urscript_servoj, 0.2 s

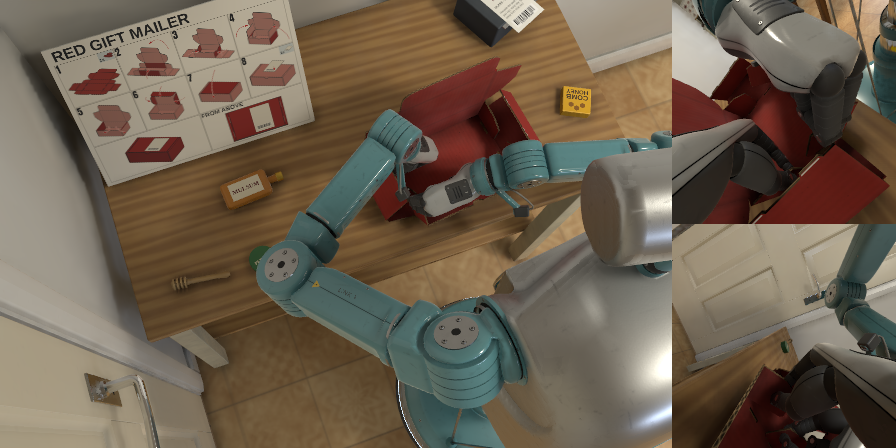R joints 37 18 -68 111 32 -47 -27, 366 105 837, 41 27 -87, -11 96 25, 0, tips 17 42 123, 17 53 126, 6 44 63. L joints 59 33 -71 103 61 -73 -29, 439 102 820, 12 31 -94, -3 95 31, 0, tips 13 -38 125, 17 -49 123, 7 -45 62. Torso joints 299. Base. Camera 41 438 2139, 26 -13 -96, -42 -91 1
servoj([0.6431, 0.3170, -1.1931, 1.9399, 0.5517, -0.8121, -0.4684]) # right
rq_move(255) # right
set_thumb([0.017, 0.042, 0.123]) # right
set_index([0.017, 0.053, 0.126]) # right
set_middle([0.006, 0.044, 0.063]) # right
servoj([1.0361, 0.5702, -1.2427, 1.7896, 1.0695, -1.2748, -0.4976]) # left
rq_move(255) # left
set_thumb([0.013, -0.038, 0.125]) # left
set_index([0.017, -0.049, 0.123]) # left
set_middle([0.007, -0.045, 0.062]) # left
set_torso([0.299])
set_base([0.000, 0.000, 0.0000])

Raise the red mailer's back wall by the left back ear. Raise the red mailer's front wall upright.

servoj([0.6423, 0.3221, -1.1931, 1.9443, 0.5553, -0.8125, -0.4685]) # right
servoj([1.0213, 0.5667, -1.2573, 1.7684, 1.0669, -1.2657, -0.5108]) # left
rq_move(254) # left
set_thumb([0.019, -0.072, 0.109]) # left
set_index([0.022, -0.027, 0.111]) # left
set_torso([0.298])
set_base([0.000, 0.000, 0.0003])
